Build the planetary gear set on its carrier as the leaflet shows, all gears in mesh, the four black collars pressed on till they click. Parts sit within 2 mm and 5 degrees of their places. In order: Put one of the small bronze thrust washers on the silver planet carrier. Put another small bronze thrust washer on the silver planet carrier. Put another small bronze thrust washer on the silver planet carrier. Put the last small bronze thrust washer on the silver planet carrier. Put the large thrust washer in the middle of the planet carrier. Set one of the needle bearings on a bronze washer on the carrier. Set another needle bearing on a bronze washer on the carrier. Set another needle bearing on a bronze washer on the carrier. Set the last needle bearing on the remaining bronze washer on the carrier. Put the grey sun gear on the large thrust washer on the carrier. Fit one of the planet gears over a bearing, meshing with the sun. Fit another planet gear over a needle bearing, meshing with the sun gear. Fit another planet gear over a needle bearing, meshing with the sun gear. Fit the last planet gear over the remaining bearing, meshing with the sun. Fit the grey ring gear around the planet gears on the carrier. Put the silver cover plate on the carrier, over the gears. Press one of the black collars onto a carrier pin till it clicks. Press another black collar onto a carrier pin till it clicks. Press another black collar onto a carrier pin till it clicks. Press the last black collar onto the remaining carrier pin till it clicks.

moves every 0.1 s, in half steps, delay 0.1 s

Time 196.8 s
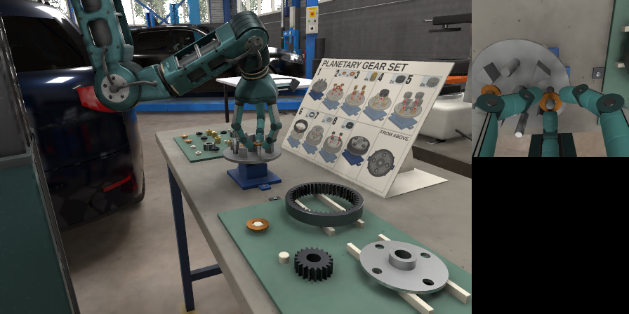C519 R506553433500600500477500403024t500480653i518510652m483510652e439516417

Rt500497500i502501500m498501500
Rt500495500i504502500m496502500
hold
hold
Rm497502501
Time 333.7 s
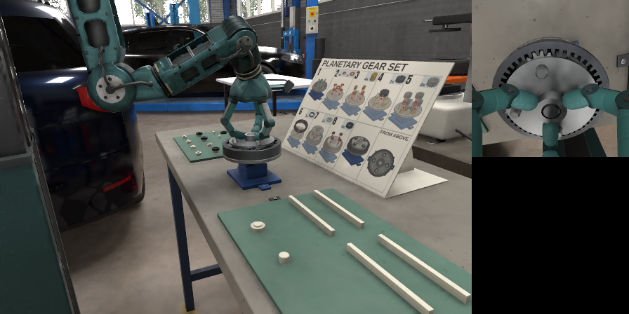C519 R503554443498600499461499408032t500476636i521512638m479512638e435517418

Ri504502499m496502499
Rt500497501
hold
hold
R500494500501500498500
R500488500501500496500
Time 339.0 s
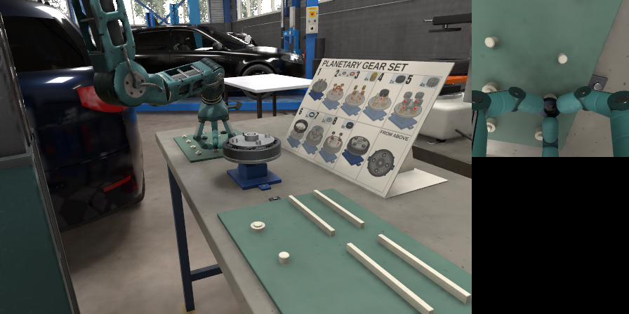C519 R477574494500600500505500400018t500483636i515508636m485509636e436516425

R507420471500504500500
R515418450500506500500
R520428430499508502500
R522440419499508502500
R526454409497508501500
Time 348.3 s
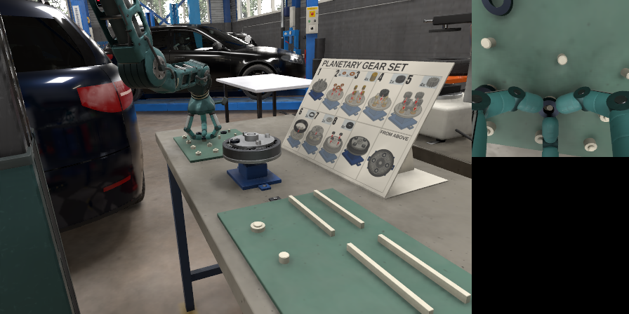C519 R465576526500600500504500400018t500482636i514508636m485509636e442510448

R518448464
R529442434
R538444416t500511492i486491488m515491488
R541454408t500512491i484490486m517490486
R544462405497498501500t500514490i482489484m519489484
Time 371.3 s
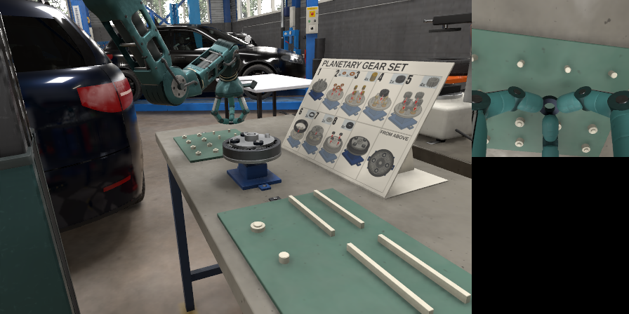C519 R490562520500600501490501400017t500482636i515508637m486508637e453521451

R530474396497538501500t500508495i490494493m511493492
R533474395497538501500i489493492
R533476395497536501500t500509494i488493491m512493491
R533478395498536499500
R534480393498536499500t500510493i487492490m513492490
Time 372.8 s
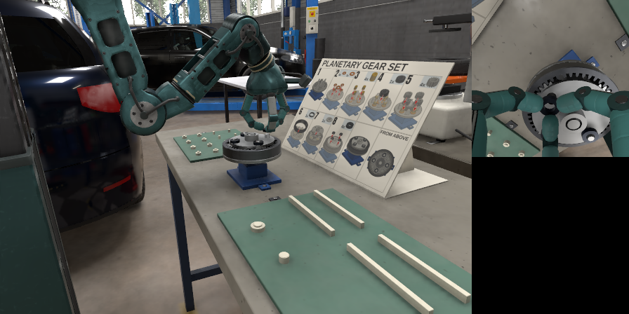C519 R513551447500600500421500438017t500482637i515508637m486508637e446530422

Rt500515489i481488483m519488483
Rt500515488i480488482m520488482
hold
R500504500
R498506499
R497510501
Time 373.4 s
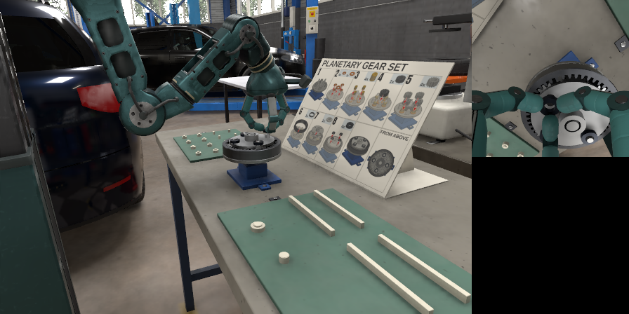C519 R513552447500600500421500438017t500482636i515508637m486508637e446530421

R500512500
R500512500
R500512500
R500516500
R500520500
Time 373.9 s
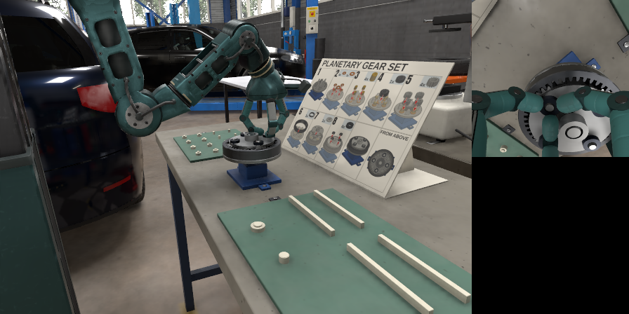C519 R513554447500600500421500438017t500482636i515508637m486508637e444531421

R500524500
R500528500
R500530500
R502524501
R502512501
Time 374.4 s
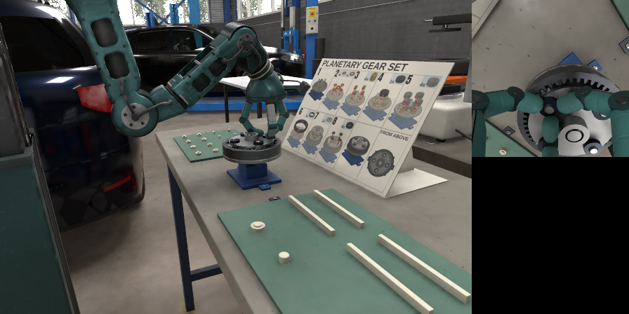C519 R513555447502600500421502438018t500482635i515509635m486508635e443531421

R502500501
R502496501
R500492500
hold
hold
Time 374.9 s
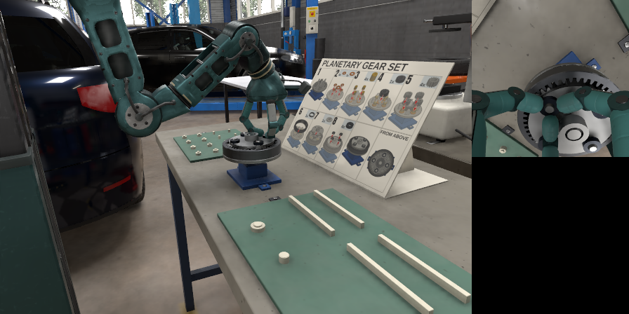C519 R513555447500600500421500438017t500482636i515508637m486508636e444531421

Rt500514490i481489484m519489484
Rt500507496i491495494m509495494
Rt500499500i499500500m501500500
Ri501501500m499501500
Rt500498499i502501499
Rt500497500i503502500m497501500
R500502500t500494500i506503500m494504500
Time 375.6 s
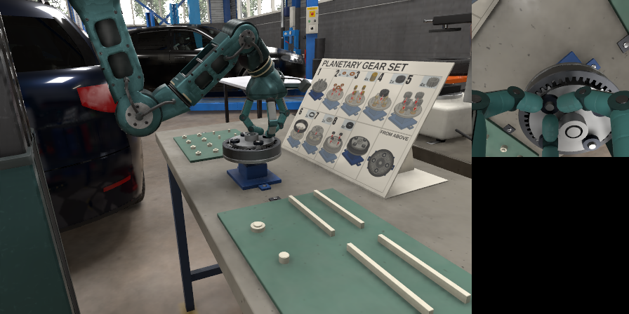C519 R513554447501600500421500438019t500481636i515509637m485508637e444530421

Rt500489501i510506500m489506500
hold
Ri506504500m493504500
Rt500498500
R500486500
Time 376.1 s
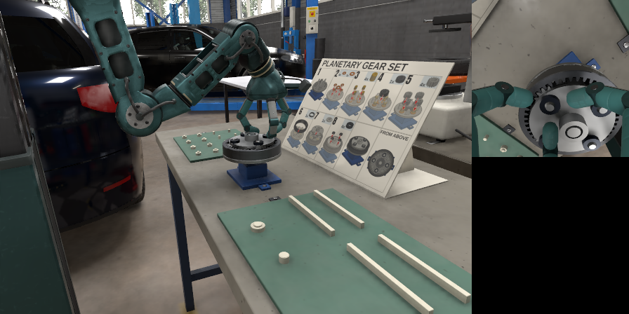C519 R513554447500600500421500438042t500470637i525515637m475515637e444530421

R500468500
R500440500
R499416502
R500422500
R500450500
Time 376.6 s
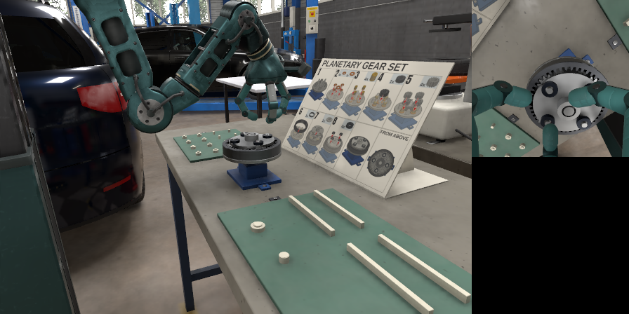C519 R513542447501600500421500438045t500469637i526515637m473516637e451529423

R500478500
hold
R500498500
hold
hold
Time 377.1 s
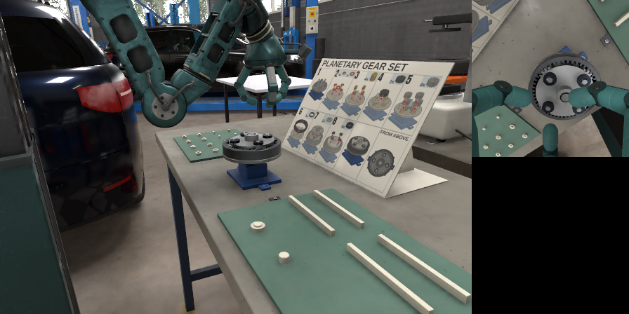C519 R513535447500600500421500438045t500469637i526515637m473516637e457527424

hold
hold
hold
hold
hold
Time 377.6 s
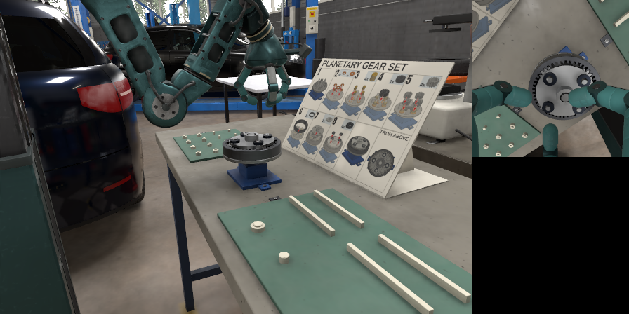C519 R513535447500600500421500438045t500469637i526515637m473516637e457527424

hold
hold
hold
hold
hold
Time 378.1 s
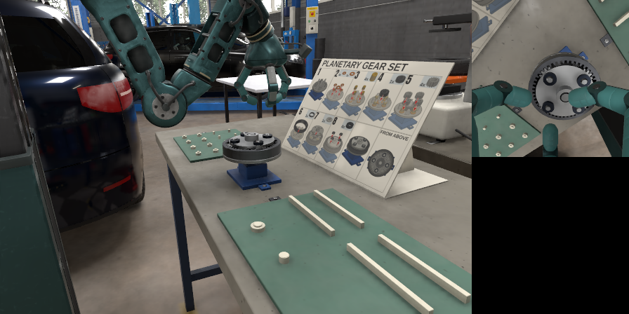C519 R513535447500600500421500438045t500469637i526515637m473516637e457527424

done
